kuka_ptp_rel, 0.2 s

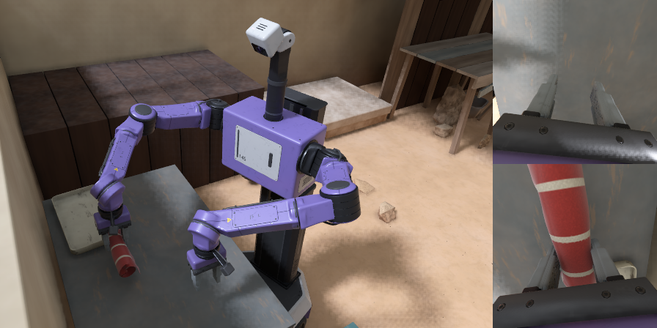R joints 100 26 72 70 74 95 -59, 616 -157 98, 3 0 -100, 95 -32 3, 46. L joints 114 36 61 92 -45 -90 -34, 540 164 119, 0 0 -100, 94 -34 0, 50. Torso joints 699. Base. Camera 1018 643 993, -65 -50 -57, -64 77 6

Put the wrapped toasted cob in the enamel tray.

R: PTP_REL {A1 1.27, A2 6.52, A3 -1.37, A4 3.65, A5 -1.15, A6 -1.51, A7 -2.62}
R: GRIP(35.8)
L: PTP_REL {A1 0.04, A2 0.16, A3 -0.01, A4 0.14, A5 -0.05, A6 0.03, A7 -0.03}
